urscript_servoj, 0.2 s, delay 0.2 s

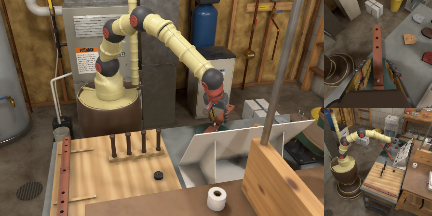R joints -15 23 31 63 30 72 -114, 632 295 76, -22 43 -88, 89 45 0, 48. Torso joints 41. Base. Camera 1447 -495 793, -73 44 -52, 51 86 1
servoj([-0.2587, 0.3997, 0.5445, 1.0990, 0.5167, 1.2540, -1.9847])
rq_move(161)
set_torso([0.041])
set_base([0.000, 0.000, 0.0000])

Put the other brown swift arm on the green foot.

servoj([-0.2026, 0.3179, 0.5285, 1.1406, 0.5135, 1.2871, -1.9225])
